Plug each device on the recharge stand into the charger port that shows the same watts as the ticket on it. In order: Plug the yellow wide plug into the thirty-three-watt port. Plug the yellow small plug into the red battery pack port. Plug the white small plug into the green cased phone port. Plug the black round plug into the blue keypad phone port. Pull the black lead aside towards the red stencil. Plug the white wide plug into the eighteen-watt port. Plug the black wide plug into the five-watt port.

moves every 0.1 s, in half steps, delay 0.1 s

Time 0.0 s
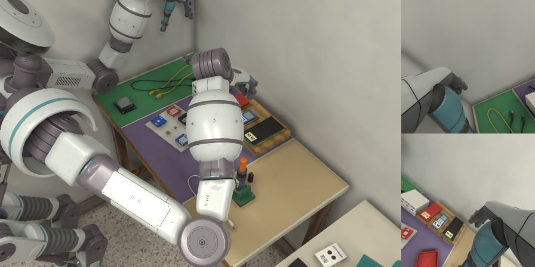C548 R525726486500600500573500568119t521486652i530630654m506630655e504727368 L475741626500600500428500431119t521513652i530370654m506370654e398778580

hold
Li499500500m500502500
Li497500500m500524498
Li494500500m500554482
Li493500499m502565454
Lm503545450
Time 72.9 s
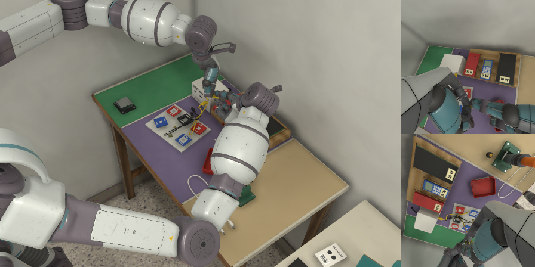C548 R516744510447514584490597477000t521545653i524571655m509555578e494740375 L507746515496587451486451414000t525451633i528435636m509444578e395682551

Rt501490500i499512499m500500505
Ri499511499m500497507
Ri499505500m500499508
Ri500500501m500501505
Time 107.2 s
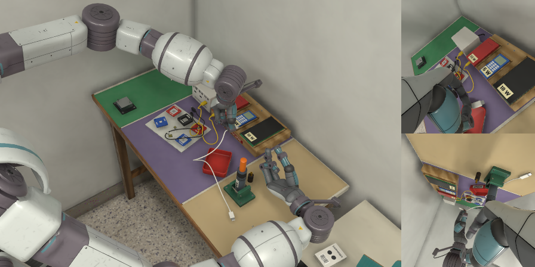C548 R560747448477438575448573544012t521535653i523581655m509555593e481755347 L525779503522592467551460424000t525451634i529435636m509444579e421692529

R537504441510508521500e497502497 L511598497490466490500
R524500463507504513500e500500497 L516586504491472492500
R511500483503502506500e501500499 L520564511494484495500
L522538515498492496500
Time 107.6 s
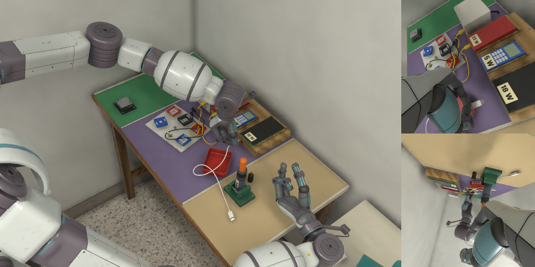C548 R567748436489431572442563552012t521535653i523581655m509555593e481756345 L529798503534588466564452440000t525451634i529435636m509444579e422704524

L516512509
Li502513492
Lt501490495i501510494
hold
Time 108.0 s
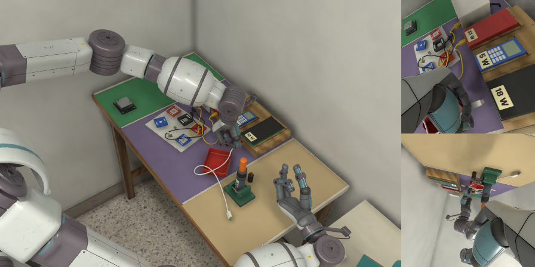C548 R567748436489431572442563552012t521535653i523581655m509555593e481755346 L531802504536587467564451441000t524451634i528435636m509444579e423705522

L500498503
hold
hold
hold
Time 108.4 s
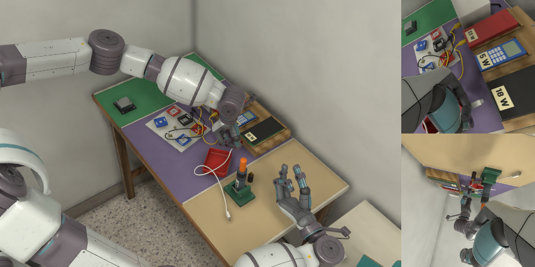C548 R567748436489431572442563552012t521535653i523581655m509555593e481755346 L531801505536587467564451441000t524451634i528435636m509444579e423705522

L503498503501504496500
L504498504504508493500
L504498504505510491500
L504498504507510490500
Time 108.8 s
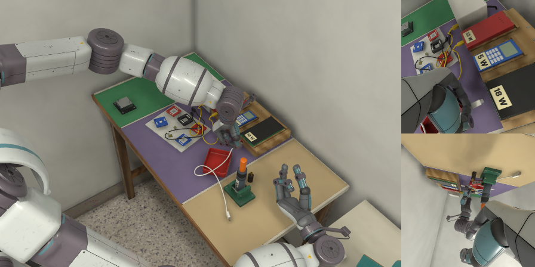C548 R567748436489431572442563552012t521535653i523581655m509555593e481755346 L532801505538587467560450438000t524451634i528435636m509444579e422705523

L504498504507510490500
L506498503507510490500
L509500505505508491500
L512500508503506494500
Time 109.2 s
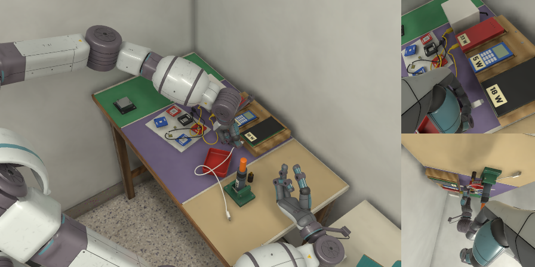C548 R567748436489431572442563552012t521535653i523581655m509555593e481755346 L533801506542585469552449431000t524451634i528435636m509444579e420704526

hold
hold
L500500500
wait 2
L501500501499500499500
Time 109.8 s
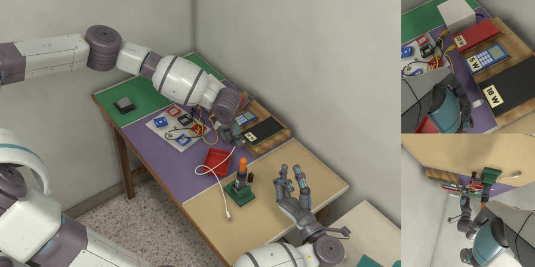C548 R567748436489431572442563552012t521535653i523581655m509555593e481755346 L534801507542585469550449430000t524451634i528435636m509444579e420704526

L503500503497500497500
L504502504
L504502504
L506500503
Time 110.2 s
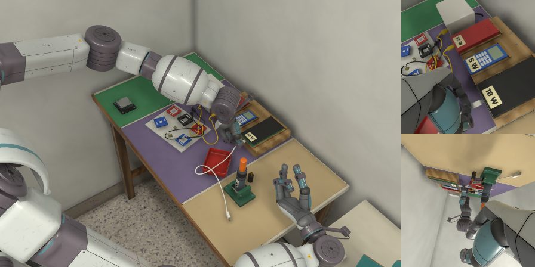C548 R567748436489431572442563552012t521535653i523581655m509555593e481755346 L535801508544584467549448430000t524451634i528435636m509444579e420704526

L507498504t501492496i502509495
Lt501493496i502508495
Lt501491495
Lt501490495i501510494
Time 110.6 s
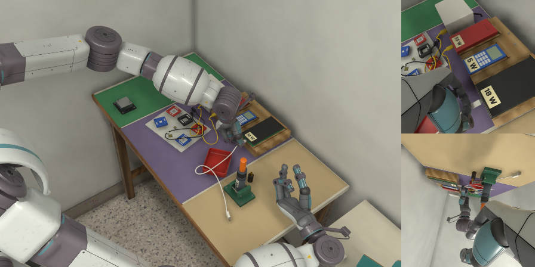C548 R567748436489431572442563552012t521535653i523581655m509555593e481755346 L536801508543584467549448430000t524451634i528435636m509444579e420704525

Lt501489494i501511493
Lt502486492i503514491
L506502505t504479487i505520485m500500501
L509502508500498500500t504476484i505523482
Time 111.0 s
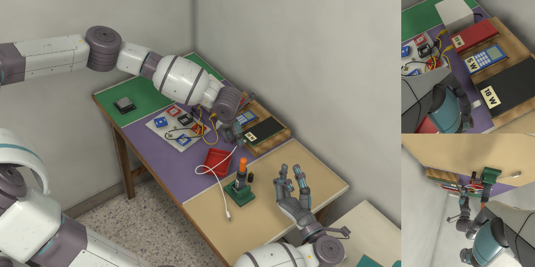C548 R567748436489431572442563552012t521535653i523581655m509555593e481755346 L536801508544584467549448430000t524450634i528435636m509444579e420704526

L513500510499498501500
L514498511499498501500m500500499
L516498512
L514500511
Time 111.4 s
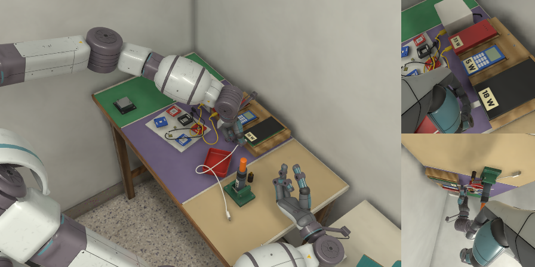C548 R567747436489431572442563552012t521535653i523581655m509555593e481755346 L537801509543584467550447431000t524450634i528435636m509444579e421704524

L519500515500498500500
L520500516499498501500
L520500516t504478485i505523483
Lt504480487i505520485m500500501
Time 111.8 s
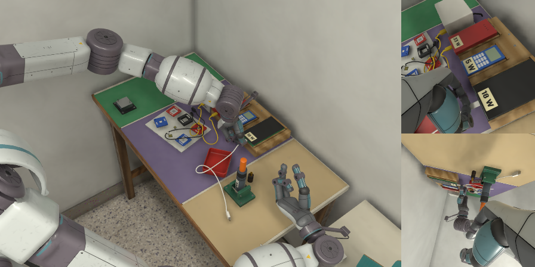C548 R567747436489431571442563552012t521535653i523581655m509555593e481756346 L537801509543584467551447432000t524450634i528435636m509445578e422705523

Lt503483489i504518487
Lt503485491i504516490m500500502
Lt502488493i503514492m500500503
L522500518t502490494i503511493m500501503
L523500519t502493496i502509495m500501503
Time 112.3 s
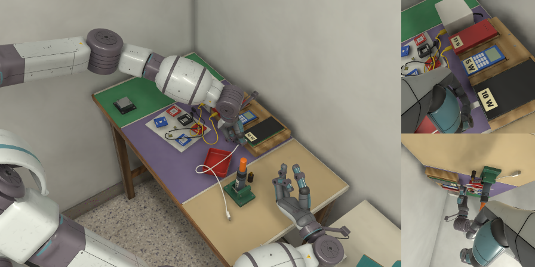C548 R567747436489431571442563552012t521535653i523581655m509555593e481755346 L538801509543584467552447432000t523450634i528434636m509445581e422705523

Lt503495497i499507496m500501503
L517500508t507493497m500500503
Lt509494498m500500503
Lt509495498i500506497m500500503
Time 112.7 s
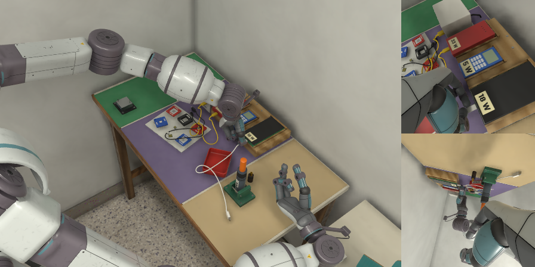C548 R567747436489431572442563552012t521535653i523581655m509555593e481755346 L539801511543584467552447432000t515451634i528434636m509446586e423705522

hold
L513500504t510493497i502507496
hold
L509500503
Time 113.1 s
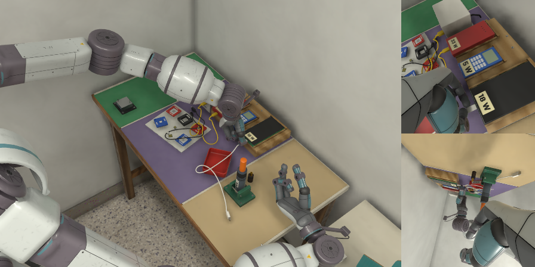C548 R567748436489431572442563552012t521535653i523581655m509555593e481755346 L539801511543584467552447432000t515452634i528434636m509446587e423705522

L504500498t510491496i501508496
L500500494i500509495m500500499
L497498494t509490495
L500498494i502510495
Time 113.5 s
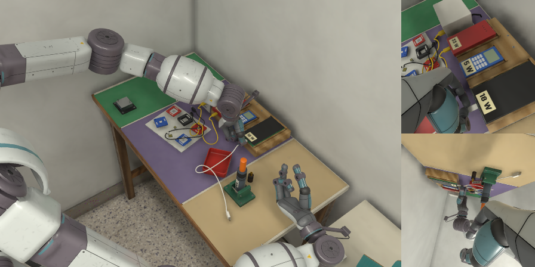C548 R567748436489431572442563552012t521535653i523581655m509555593e481755346 L538801510543584467552447432000t518452634i528435635m509446587e423705523

Lt507489495i502510495m500500499
Lt507488494i502510494
Li501511494
Lt506488494m500500499
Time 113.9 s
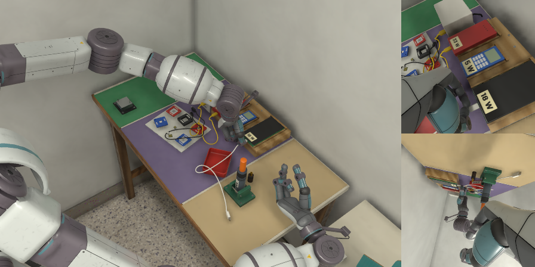C548 R567748436489431572442563552012t521535653i523581655m509555593e481755346 L538801510543584467552447432000t519451634i528435635m509446586e422705523

Lt506487493i502512493
Lt507487493
Lt507486493m500500499
Lt506486492i499513492
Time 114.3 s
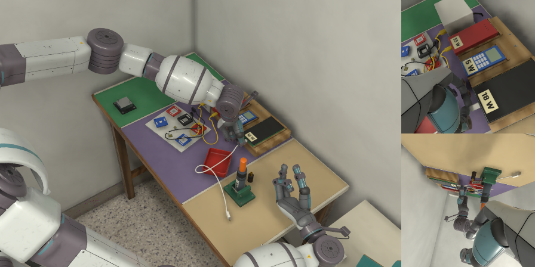C548 R567748436489431572442563552012t521535653i523581655m509555593e481756346 L537801510543584467552447433000t521451634i532435636m509446585e422705523

Lt505486492i498514491
Lt506485492m500500499
hold
Lt506485491i502515491
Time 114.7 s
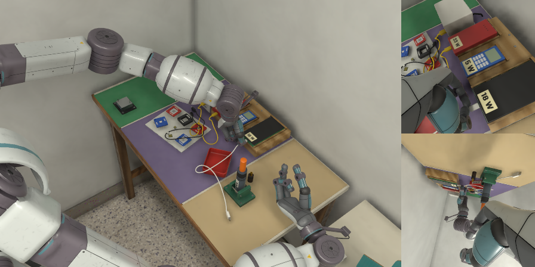C548 R567748436489431572442563552012t521535653i523581655m509555593e481755346 L538801510543584467552447433000t520450634i529435636m509446584e422705523

L507498501
L513498504t506484490i502516490m500499499
L517498508
L521498509t507483490
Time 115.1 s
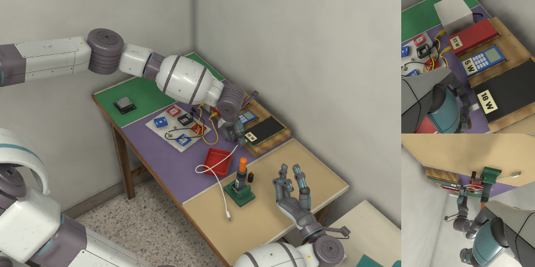C548 R567748436489431572442563552012t521535653i523581655m509555593e481756346 L538801510543584467552447433000t519450634i529435635m509445583e422705523

L524498512i503517489m500500499
L526498513t509482489
L529498516i503518488
L532498516t511482489
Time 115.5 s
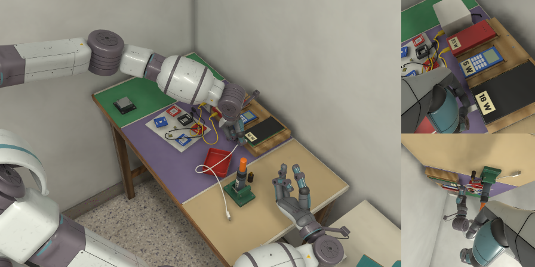C548 R567747436489431572442563552012t521535653i523581655m509555593e481756346 L539801511543584467552447433000t516449633i528435636m509445582e423705522

L530498518t512481489i504519487m500500499
L527498515t513481489i504520487
Lt514480488i504520486
Li505521486m500500499
Li505521485
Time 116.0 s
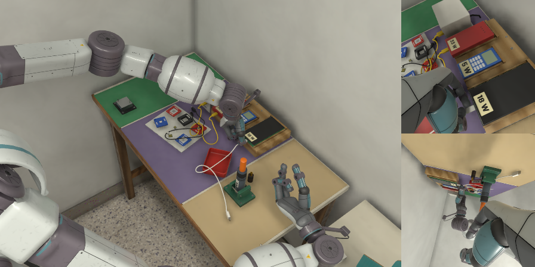C548 R567747436489431571442563552012t521535653i523581655m509555593e481755346 L540801511543584468552447433000t512449633i528435636m509445581e424705521

L521500509t516479487i505522484
L516500507
L510500501t516478487i505523484m500500499
L506500497t516478486i505523483
L503498494t516477486i505523483
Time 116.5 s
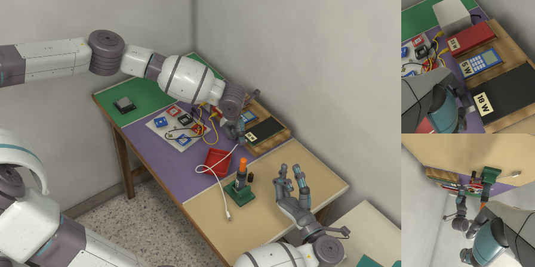C548 R567747436489431572442563552012t521535653i523581655m509555593e481755346 L540801512544584468552447433000t512449633i528436636m509445580e423705522

L501498493t515476485i505523482m500499499
Lt515476485
hold
hold
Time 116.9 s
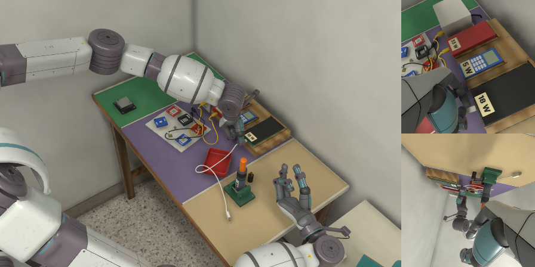C548 R567748436489431572442563552012t521535653i523581655m509555593e481755346 L539801512543584468552447433000t513448632i528436636m509444579e423705522

hold
Lt514478486i505523483
Lt511487491i503514489m500501503
Lt510502498i500498497m499500507
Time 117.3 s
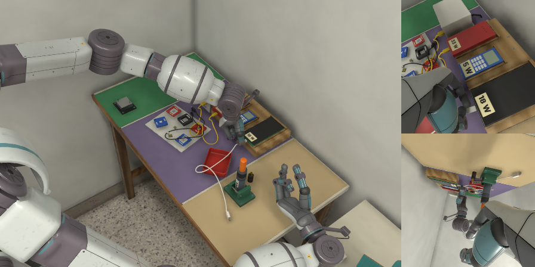C548 R567748436489431572442563552012t521535653i523581655m509555593e481755346 L539801512543584468552447433000t513448632i528436636m509444580e423705522

Lt507512501i498488499m499501512
Lt507512501i498487500m500501510
Lt507511501i498489501m500502505
Lt509508501i499496501m500500502
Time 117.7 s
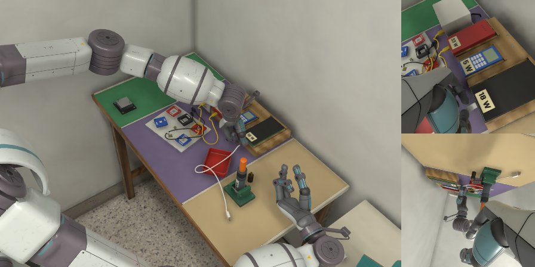C548 R567748436489431572442563552012t521535653i523581655m509555593e481755346 L539801510543584467551447432006t521461633i526422635m509446592e423705522

Lt504501500i500500501
Lt501498500i500501500
Li500501500
hold
